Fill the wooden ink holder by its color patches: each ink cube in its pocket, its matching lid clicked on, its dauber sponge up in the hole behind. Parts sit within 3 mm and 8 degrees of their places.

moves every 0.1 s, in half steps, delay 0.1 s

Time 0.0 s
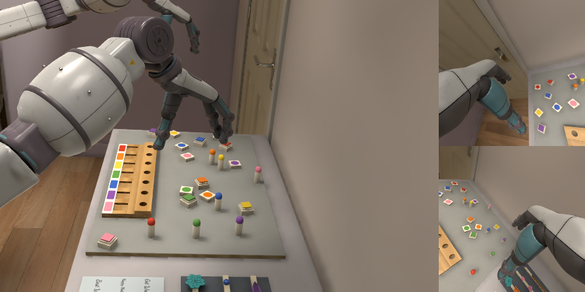C526 R491610483500600500588500547119t521486652i530630654m506630655e399610397 L472603624500600500412500453119t522514652i530370654m506370654e366591680

hold
R500494500 L500494500e505510497
R498482500e498482498 L500480500e516522488
R498466498e496466499 L498466498e521522481
R498452498e493448497 L498454498e520512477
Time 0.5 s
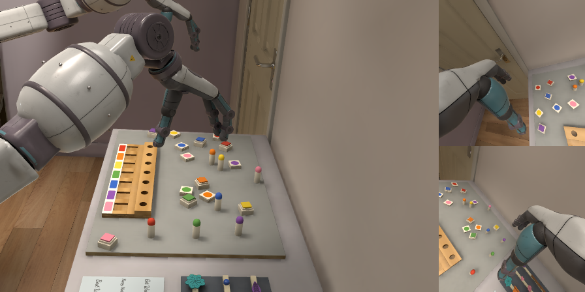C526 R491608483500600500588500547119t521486652i530630654m506630655e399609397 L472600623500600500412500453119t522514652i530370654m506370654e367593679

R500442500e491432496 L498444498e519498473
R500444500e491430496 L500444500502500500500e517492476
R502450500e486426493 L500450500e512488479
R504456499500500500500e491432496 L500456500e510484481
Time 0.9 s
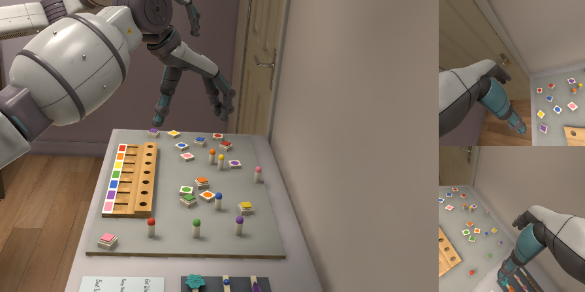C526 R490596483501600500588499547119t521486652i530630654m506630655e398596396 L472588623500600500412500453119t522514652i530370654m506370654e371593674

R504466501e493442497 L500460500e508486482
R503462503e493440497 L502460500e510486479
R502456502e491438498 L502458500e511486477
R500460500e491440498 L500464500e511492477
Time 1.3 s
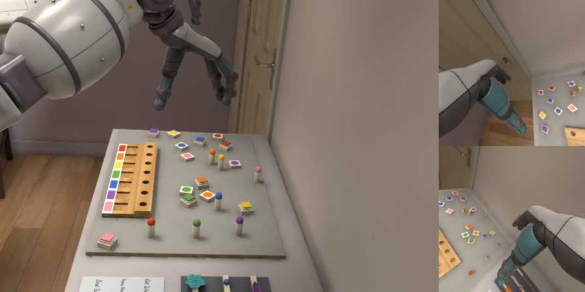C526 R490587483501600500588499547119t521486652i530630654m506630655e396582395 L472579623500600500412500453119t522514652i530370654m506370654e373590670

R500472500e493452497 L502474500e511500477
Re495472497 L502490502e511514477
R502500502e500490500 L502502502500500502500e509518484
Re502500502
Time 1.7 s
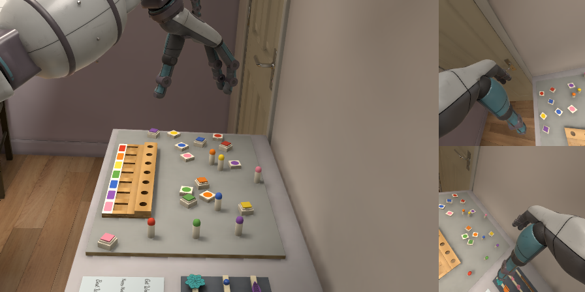C526 R490582483501600500588499547119t521486652i530630654m506630655e394572395 L472574623500600500412500453119t522514652i530370654m506370654e376590665

hold
R500496498500500500500
R498498498
B502501495
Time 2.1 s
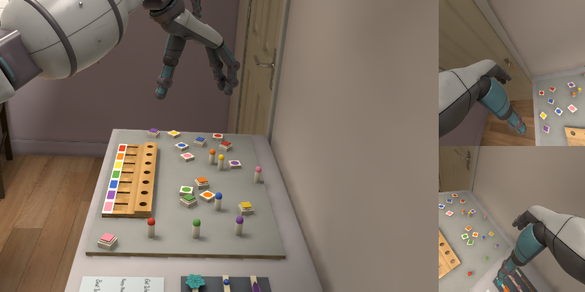C526 R491582483500600500588500547119t521486652i530630654m506630655e394572395 L472575624500600500412500453119t522514652i530370654m506370654e376591664

B506505482
B511509466
B515512451
B519515439
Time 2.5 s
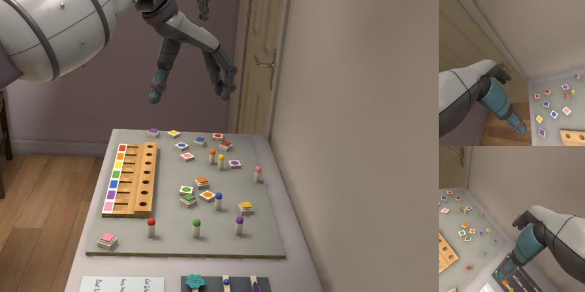C526 R488582473500600500591500541119t521486652i530630654m506630655e388572392 L479575615500600500409500459119t522514652i530370654m506370654e384591663

B522517432
B524517429
B523517430
B521516435
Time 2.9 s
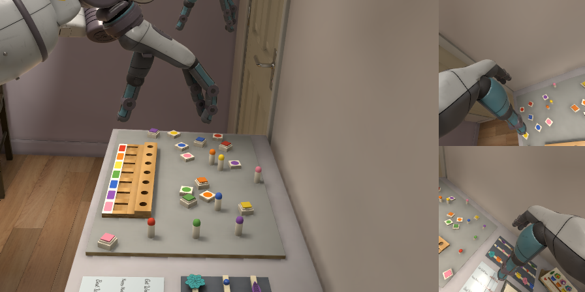C526 R478582445501600500597499522119t521486652i530630654m506630655e364572386 L497575586500600500402500478119t522514652i530370654m506370654e412591652

B518514444
B514510457
B509507472
B504503488
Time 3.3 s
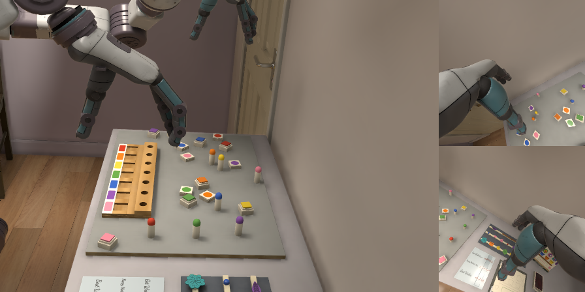C526 R466582425501600500600499507119t521486652i530630654m506630655e343572384 L507575561499600501400500494119t522514652i530370654m506370654e434591639

hold
hold
hold
hold
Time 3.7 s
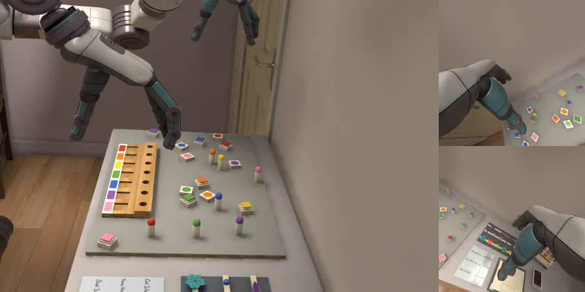C526 R465582424501600500600499506119t521486652i530630654m506630655e340572384 L507575560500600500400500495119t522514652i530370654m506370654e437591637

hold
hold
hold
hold
hold
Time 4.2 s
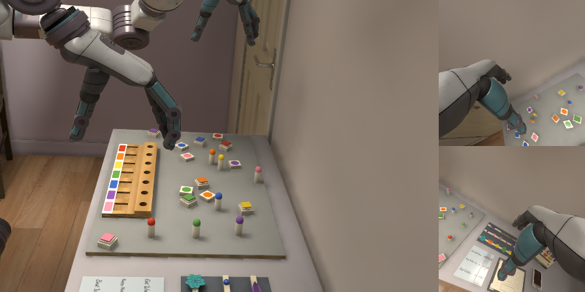C526 R465582424500600500600500506119t521486652i530630654m506630655e340572384 L507575560500600500400500495119t522514652i530370654m506370654e437591637

Le497476517
Le492452539
Le488440548
Le486440542
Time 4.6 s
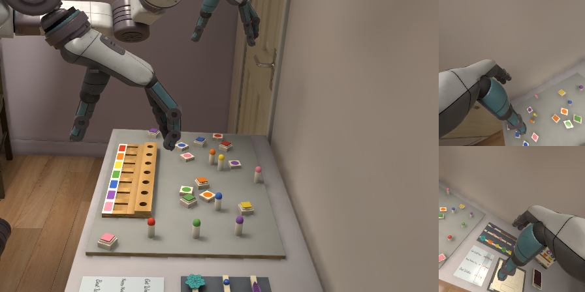C526 R465582424500600500600500506119t521486652i530630654m506630655e340572384 L507575559500600501400500495119t522514652i530370654m506370654e436586641

Le486438538
Le485436534
Le482434532
Le483448528
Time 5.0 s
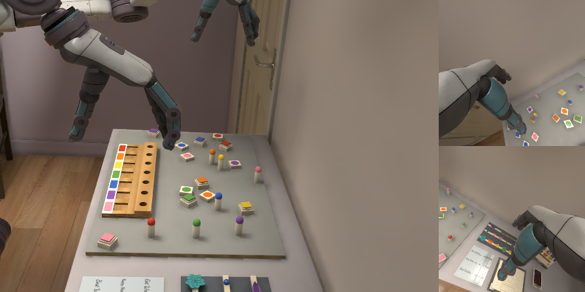C526 R465582424500600500600499506119t521486652i530630654m506630655e340572384 L507575560499600501400500494119t522514652i530370654m506370654e433573649

hold
hold
hold
hold
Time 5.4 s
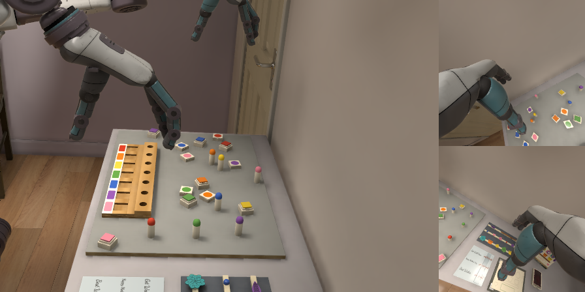C526 R465582424501600500600499506119t521486652i530630654m506630655e340572384 L507575560500600500400500495119t522514652i530370654m506370654e431567652

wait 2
Li501500500
Li502500500m502500500
Li503500500m503500500
hold
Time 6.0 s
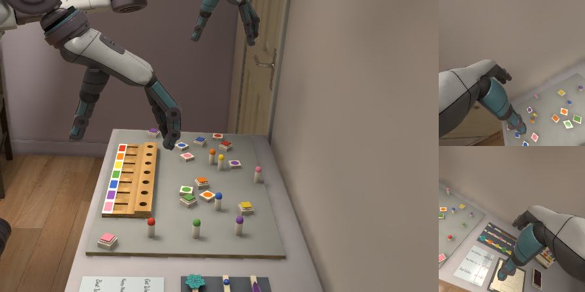C526 R465582424500600500600500506119t521486652i530630654m506630655e340572384 L507575560500600500400500495119t522514652i531371654m507370654e431567652

hold
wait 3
L502510508500504500500t500497501i501506501m500504500
L504522520500508500500t500494501i501510501m500507500
L509546535500514500500t500491501i500511500m500510500
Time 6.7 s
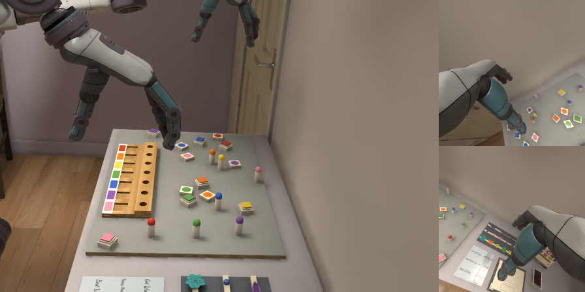C526 R465582424501600500600499506119t521486652i530630654m506630655e340572384 L507576560500600501400500497118t522512652i534375655m509372654e431567652

L512566547500518500500t500490500i500510500m500510500
L513584550500520500500t500490500i500510500m500510500e476560560
L511590551500522500500t500490500i500510500m500510500e472560559
L511596551500522500500t500489500i500510500m500511500e469560558
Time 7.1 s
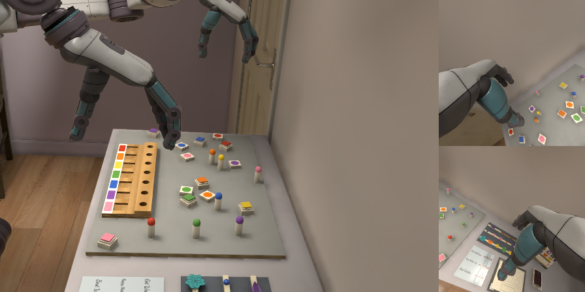C526 R465582424501600500600499506119t521486652i530630654m506630655e340572384 L510591570500600501400500510092t522499653i534389655m509385654e428577662

L513598550498520500500t500489500i500510500m500511500e469558554
L511606551498520502500t500489500i500510500m500511500e468560550
L513598550500522500500t500489500i500511500m500510500
L513598550500522500500t500490500i500505500m500510500
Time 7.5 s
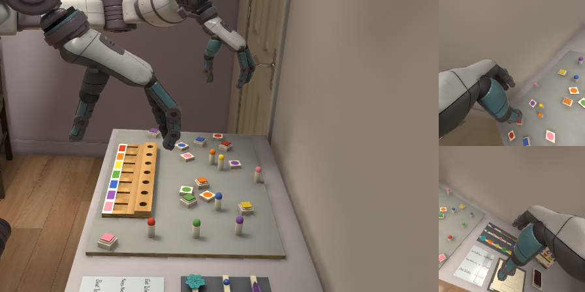C526 R465582424501600500600499506119t521486652i530630654m506630655e340572384 L512612580500600501403499525064t522485653i534403655m509400654e421590674

L511600551500520500500t500492500i500504500m500505500
L511600551498520500500t500498500i500502500m500504500
L511600551498522500500t500498500e466544532
L513600550500522500500t500494499i500504499m500504499e467540527
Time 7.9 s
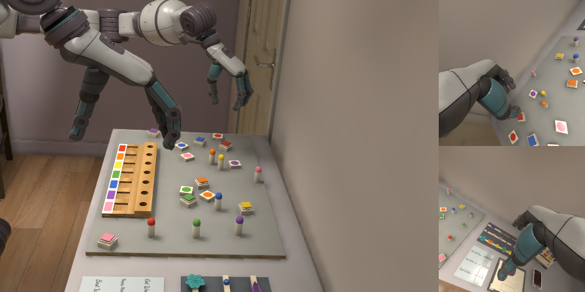C526 R465582424501600500600499506119t521486652i530630654m506630655e340572384 L514633591499600501409499540049t522477653i534408655m509407654e414602682

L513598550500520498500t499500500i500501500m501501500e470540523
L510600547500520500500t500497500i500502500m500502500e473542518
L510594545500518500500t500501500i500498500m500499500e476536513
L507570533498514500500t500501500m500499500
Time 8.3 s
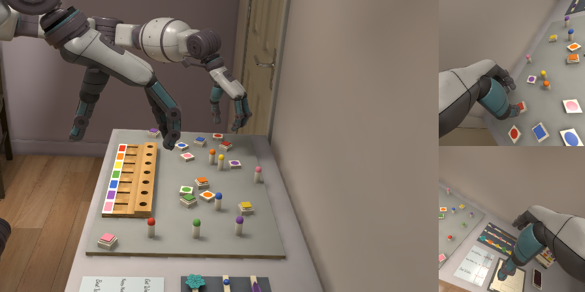C526 R465582424501600500600499506119t521486652i530630654m506630655e340572384 L517654601500600501416499554044t522474653i534410654m509410654e408610686

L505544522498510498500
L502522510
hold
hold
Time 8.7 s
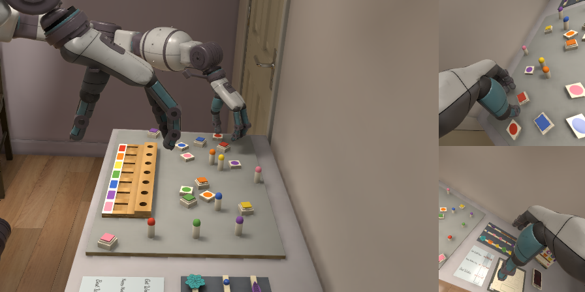C526 R465582424501600500600499506119t521486652i530630654m506630655e340572384 L518662605500600500419500559047t521475653i534408654m509409654e405615688

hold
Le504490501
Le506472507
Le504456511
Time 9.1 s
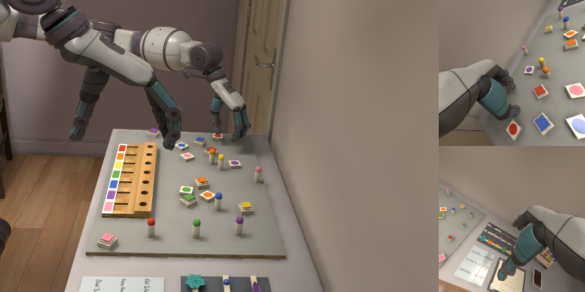C526 R465582424500600500600500506119t521486652i530630654m506630655e340572384 L518662605500600500419500559047t521475653i534408654m509409654e405614688

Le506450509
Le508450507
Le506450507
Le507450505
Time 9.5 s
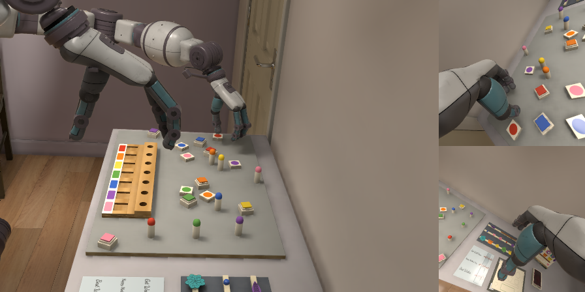C526 R465582424500600500600500506119t521486652i530630654m506630655e340572384 L518662605500600500419500559047t521475653i534408654m509409654e406604690

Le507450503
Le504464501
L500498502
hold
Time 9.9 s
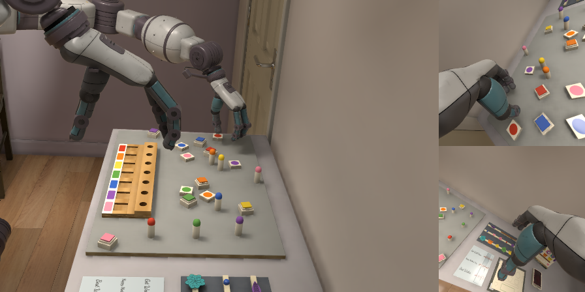C526 R465582424501600500600499506119t521486652i530630654m506630655e340572384 L518662605500600500419500559047t521475653i534408654m509409654e407595690

hold
hold
L488502484
L473504467
L454508446
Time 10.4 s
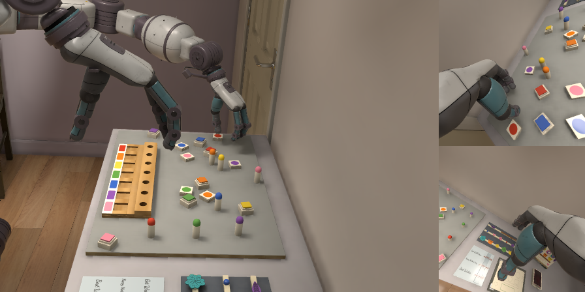C526 R465582424500600500600500506119t521486652i530630654m506630655e340572384 L517662605500600500419500559047t521475653i534408654m509409654e407594691

L443510436500498500500e500498500
L449510443e503496497
L467506462500500502500
L484504483
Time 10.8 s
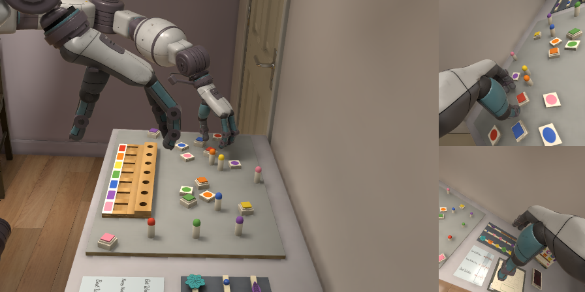C526 R465582424501600500600499506119t521486652i530630654m506630655e340572384 L507664593501600500419500558047t521475653i534408654m509409654e407594691

hold
hold
hold
L500512500
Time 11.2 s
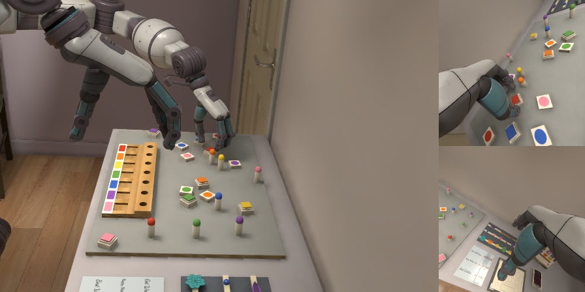C526 R465582424500600500600500506119t521486652i530630654m506630655e340572384 L505665591500600500419500558047t521475653i534408654m509409654e408594690

L500524500
L500528500498500500500
L502522500
L500518500
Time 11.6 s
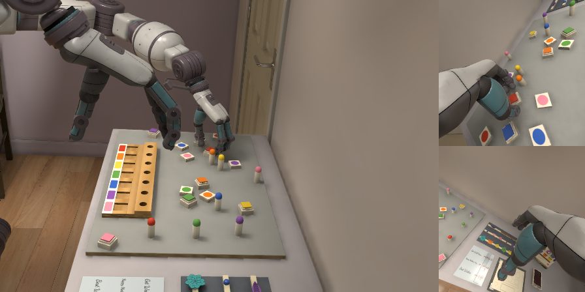C526 R465582424501600500600499506119t521486652i530630654m506630655e340572384 L505668591499600500419500558047t521475653i534408654m509409654e408596690

L500514500
L500512500
L500510500
hold
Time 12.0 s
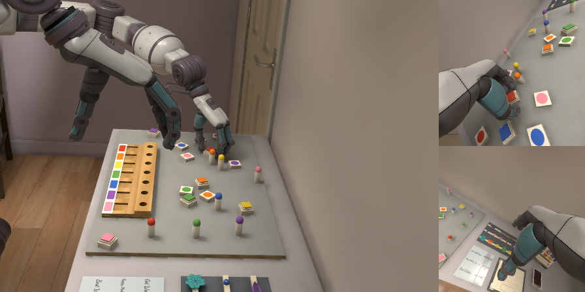C526 R465582424501600500600499506119t521486652i530630654m506630655e340572384 L505671591499600499419500558047t521475653i534408654m509409654e407598690

hold
L500498500
L502492500
hold
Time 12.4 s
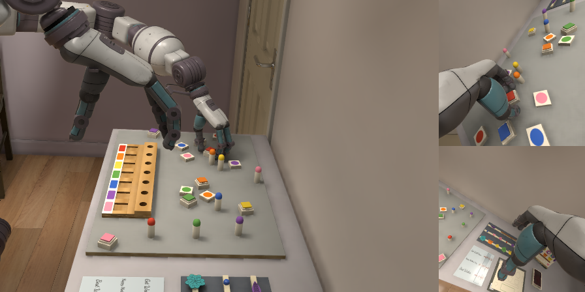C526 R465582424501600500600500506119t521486652i530630654m506630655e340572384 L505672591499600499419500558047t521475653i534408654m509409654e407598690

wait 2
Lt500499500i500501500m500501500
Lt500495500i500504500m500505500
Lt500492500i500507500m500508500
Lt500490500i500510500m500510500
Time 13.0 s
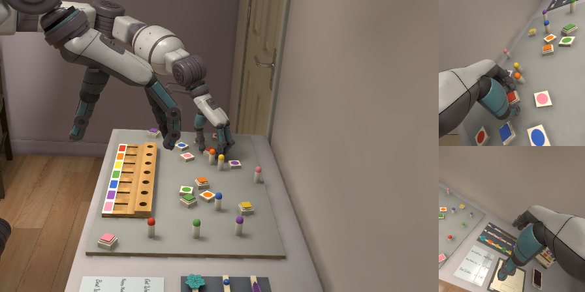C526 R465582424500600500600500506119t521486652i530630654m506630655e340572384 L505671591499600499419500558041t522472653i534411654m509412654e408598690

Lt500490500i500511500m500510500
Lt500499500i500502500m500499500
Lt500497499i500499500m500500499
Lt501492498i499500499m500503498
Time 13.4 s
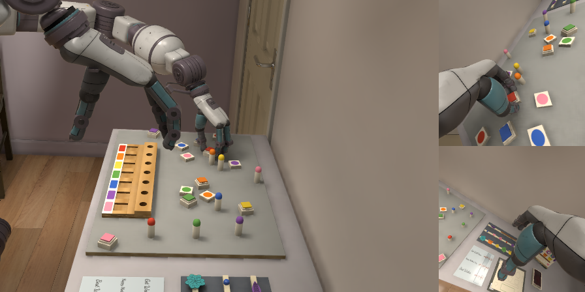C526 R465582424501600500600499506119t521486652i530630654m506630655e340572384 L505671591500600499419500558031t521468654i534417655m509417655e408598690

L500498500t501489497i499503499m500506498
L496484499i499504498e500484502
L487466499502504500500t501489498i500507499m499507498
L465446497502516500500
